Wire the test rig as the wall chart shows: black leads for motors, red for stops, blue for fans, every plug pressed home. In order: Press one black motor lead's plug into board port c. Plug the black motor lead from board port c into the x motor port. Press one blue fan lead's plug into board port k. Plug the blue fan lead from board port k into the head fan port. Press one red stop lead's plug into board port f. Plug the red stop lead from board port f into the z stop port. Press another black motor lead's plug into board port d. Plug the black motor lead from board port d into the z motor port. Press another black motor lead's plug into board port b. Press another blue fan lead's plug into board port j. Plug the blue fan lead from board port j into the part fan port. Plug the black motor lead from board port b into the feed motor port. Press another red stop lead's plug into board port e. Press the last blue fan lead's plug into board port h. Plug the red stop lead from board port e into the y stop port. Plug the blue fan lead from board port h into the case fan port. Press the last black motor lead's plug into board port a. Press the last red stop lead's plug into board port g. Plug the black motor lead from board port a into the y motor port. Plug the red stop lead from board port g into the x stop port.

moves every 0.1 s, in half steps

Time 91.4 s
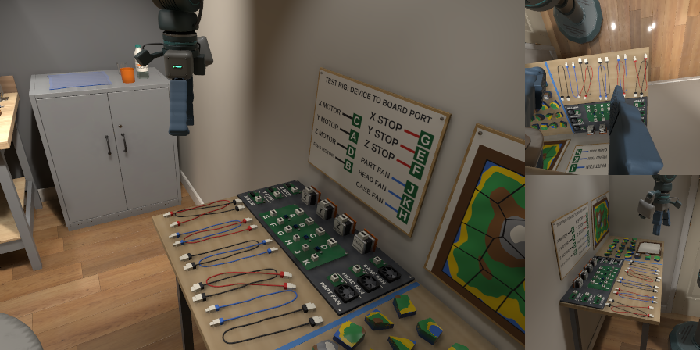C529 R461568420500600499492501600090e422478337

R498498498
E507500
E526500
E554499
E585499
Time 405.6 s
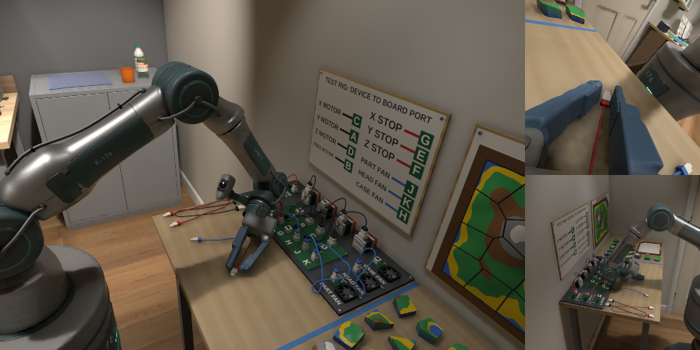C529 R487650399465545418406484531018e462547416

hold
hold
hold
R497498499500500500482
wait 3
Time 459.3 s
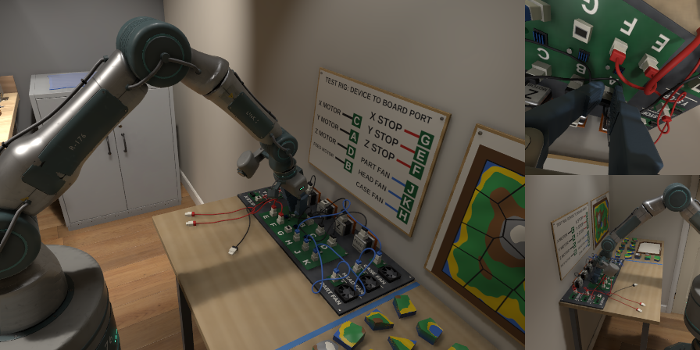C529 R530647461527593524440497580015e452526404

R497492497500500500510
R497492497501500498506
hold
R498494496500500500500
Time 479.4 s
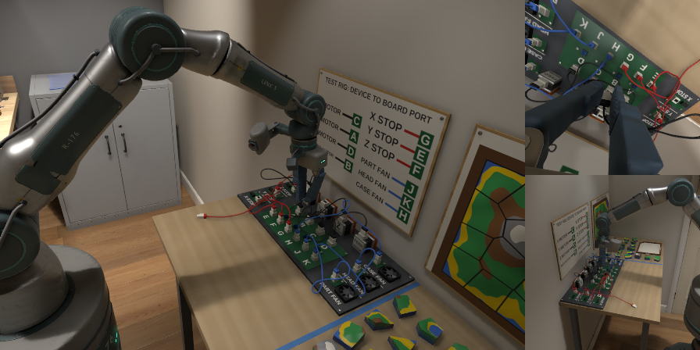C529 R534626444511599504431505572015e451522398

R569502574538520473500
R557510564533518477500
R542518550529516482500
R525526530519512489500
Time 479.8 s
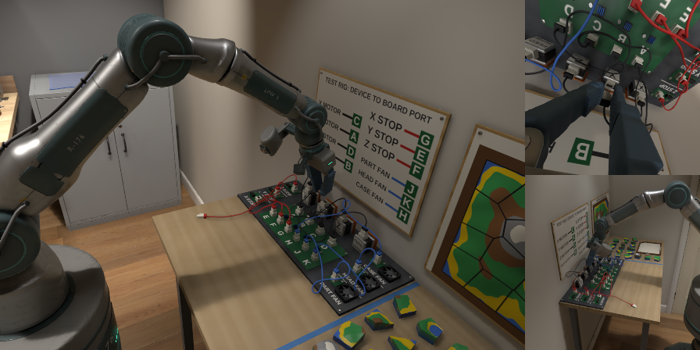C529 R546628458528593523441498581015e454525399

R512528514
R502522507503502500500
R499514502
R497508498
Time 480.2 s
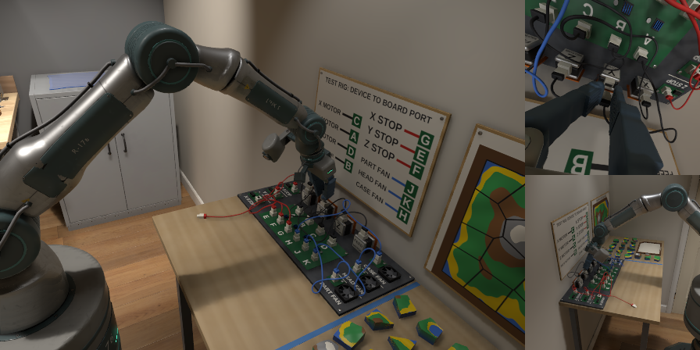C529 R548633460531592526444496583015e456527401

R496504495
R497502498
hold
hold
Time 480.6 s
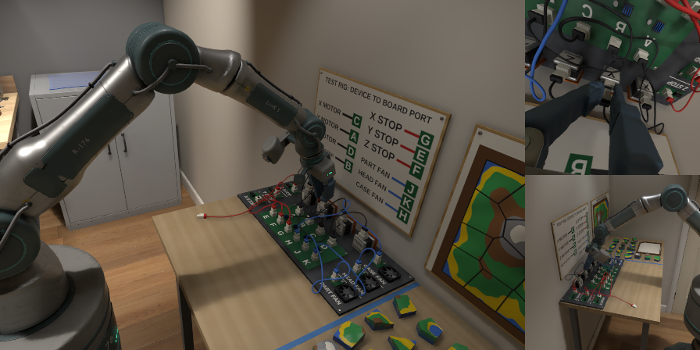C529 R548634460531592526444495582015e456528401

hold
hold
R497498498501500498500
R498502499502498497500
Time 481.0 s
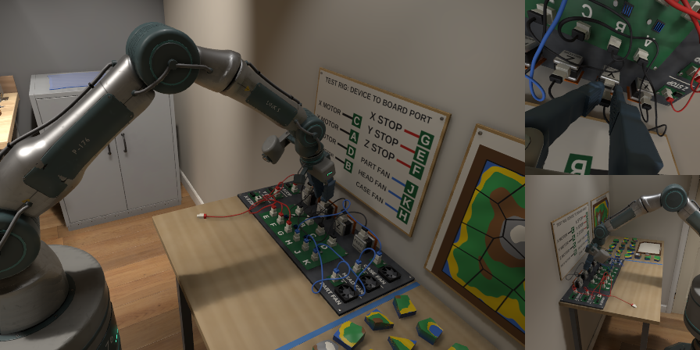C529 R548634460531591526444496582015e456528401

R498506499504494495500
R498506499
R498506499
R498504499
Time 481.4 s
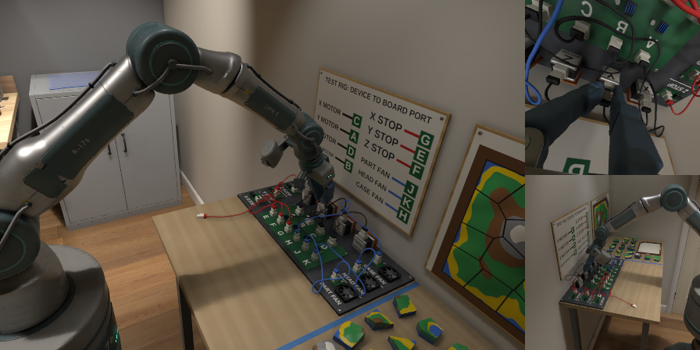C529 R548636460532590528441495581015e457528401

R498504499
R497504497
R497504497
R497506497
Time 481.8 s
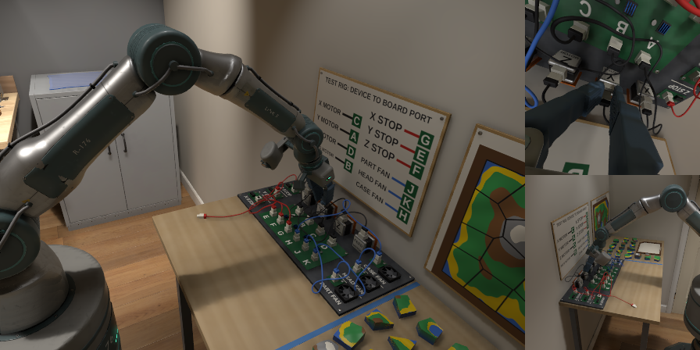C529 R548637460532590528441496581015e457528401

R497508497
hold
hold
R497512497
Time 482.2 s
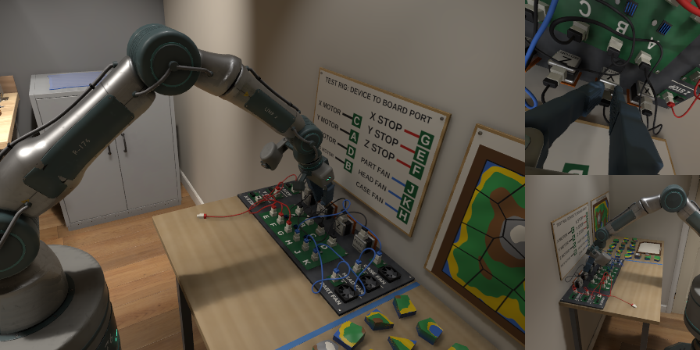C529 R548637460533590529441496581015e457528401

R497520497497500503500
R497526497
R497532497498500506500
R497526497
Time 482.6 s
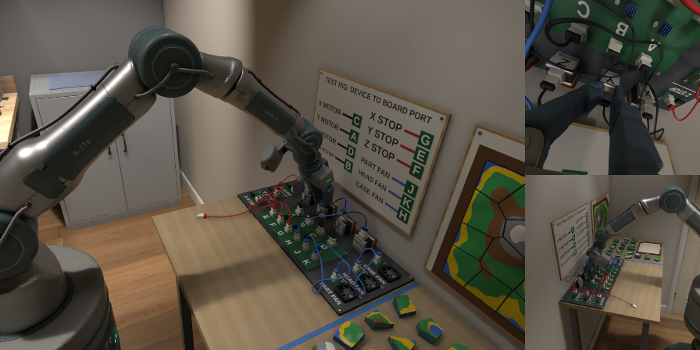C529 R548638461532590528441496581015e458529401

R497528497498500506500
hold
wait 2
R497512497
R497500497497500503500
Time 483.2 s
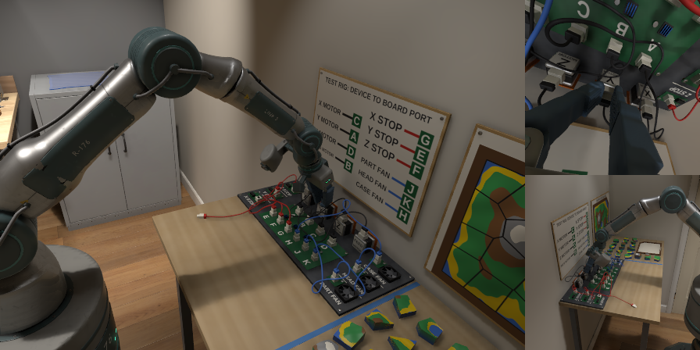C529 R548638460532590528441496581015e458530401

R497496497499500502500
R497494497500500500510
R497494497500500500506
hold
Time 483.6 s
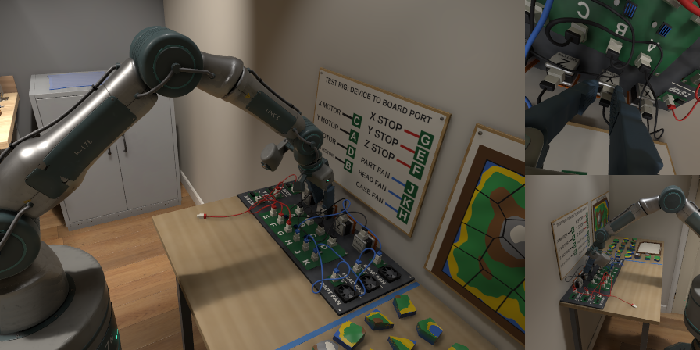C529 R548638461531591528441496581025e457529401

hold
hold
R498494499
R496488499
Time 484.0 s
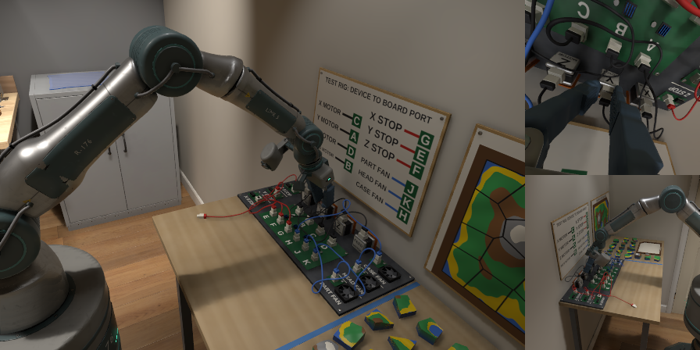C529 R548638461531591527441496581021e457529401

R493474497
R489460494500500503500
R483436489497502513500
R476418485493506528500
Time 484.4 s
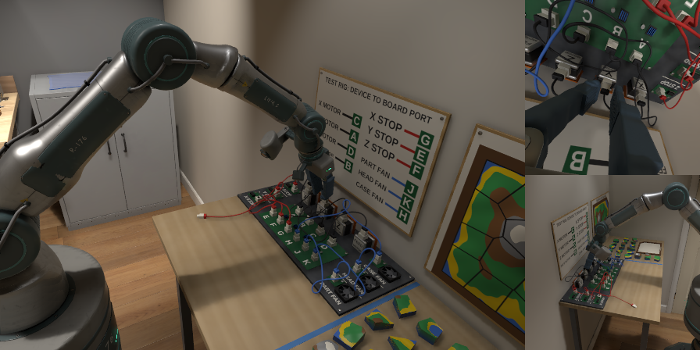C529 R545628459526593526443494582021e455526400

R463414485488510545500
R448422486486512559508
R431444492483512564500
R417466495483512565500
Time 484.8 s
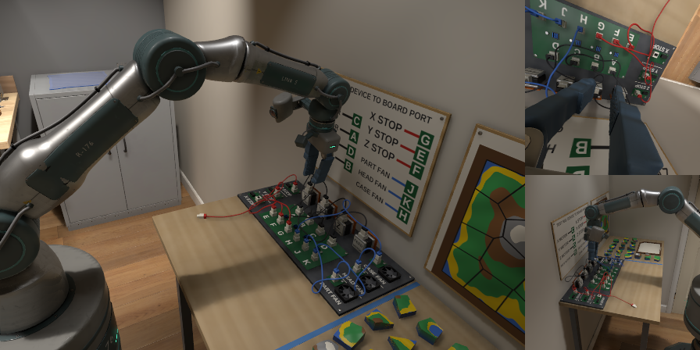C529 R535615457490598515455482588029e459530401

R396490499483512567500
R381508502483512566500
R371526503483512562500
R365536502484510557500
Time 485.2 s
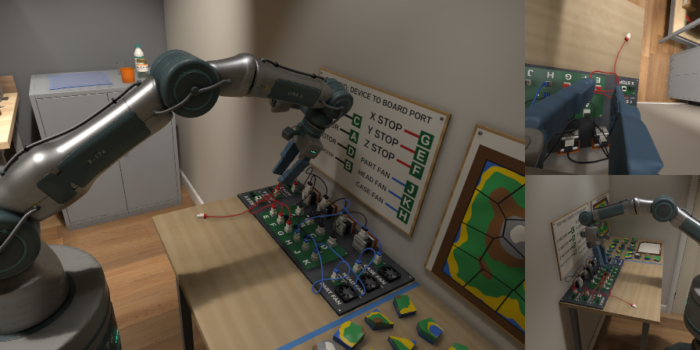C529 R511617458450586507473477594029e464539405

R366546500488510553500
R369548500490508547500
R372554500490508542500
R377556500490508538500
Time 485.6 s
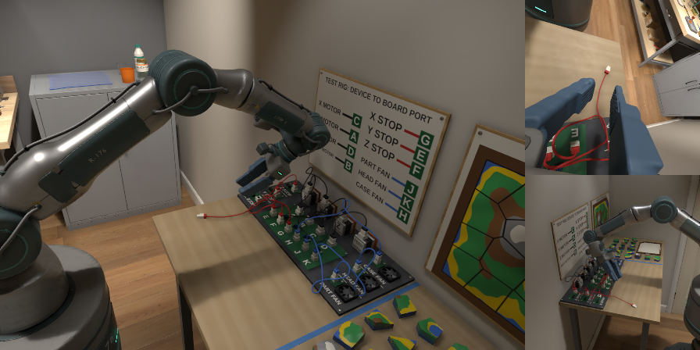C529 R485628458426567505486478597029e462540408

R387558498490508535500
R398558498492506532500
R414554497494504525500
R435546496497504519500
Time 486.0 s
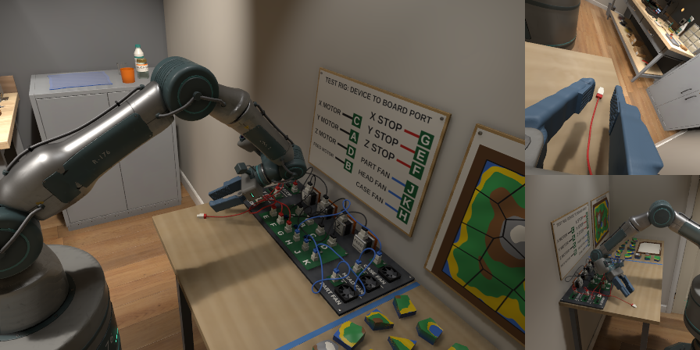C529 R466640458414551505494481598029e462544413

R457536498498502510500
R473530498
R486518498
R494510497
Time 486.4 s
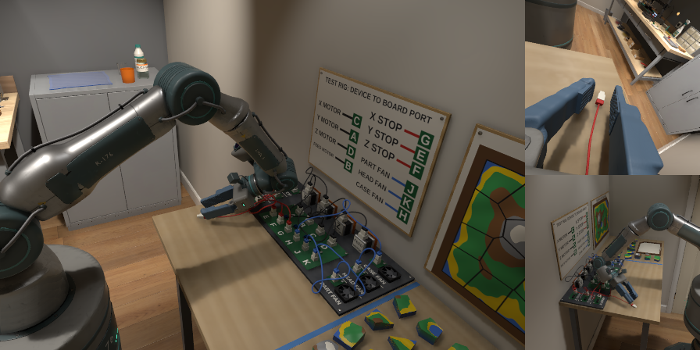C529 R461645458412548505495482598029e463547415

R497504496
hold
R498498498
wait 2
R497500496500500500490
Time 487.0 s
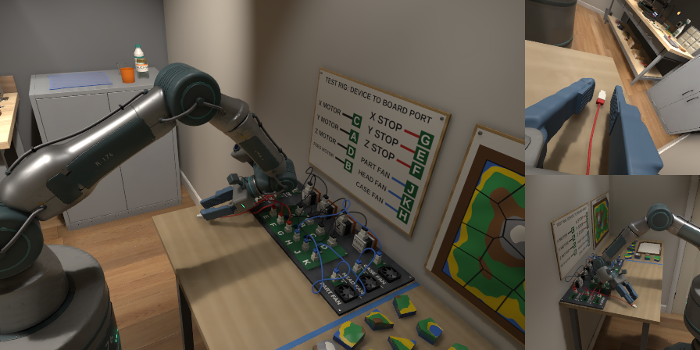C529 R461646458412548505495482598029e463547415

R495502495
R493506493498498502500
R493506493
R493508495500498502500
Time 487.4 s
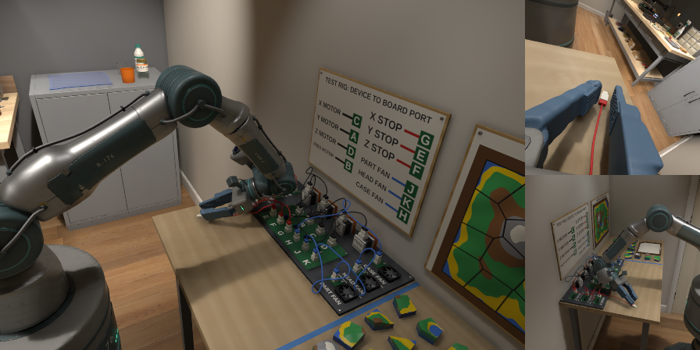C529 R460648457412547503495483598019e464549415

R494506497
R492508499
R494506499
R494506497
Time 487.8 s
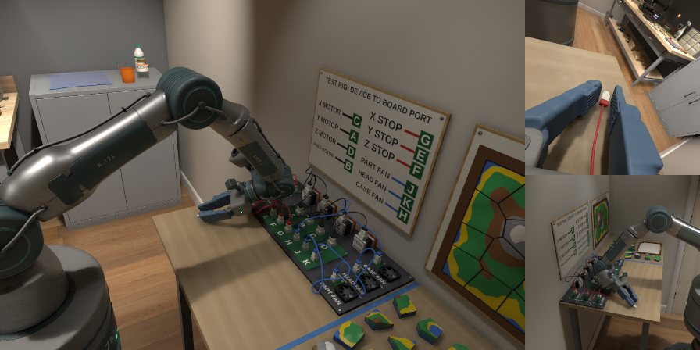C529 R459649457412547503494482598019e464550416

R494504497
R494504499
R494504499
R498498498
hold
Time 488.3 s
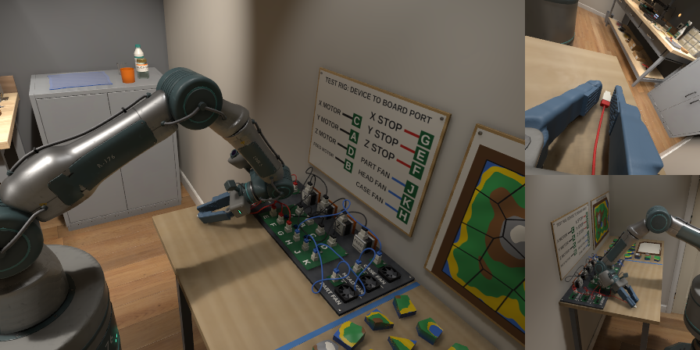C529 R458650457412547503494483598018e464550416

hold
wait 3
R500498498500500500481
hold
hold
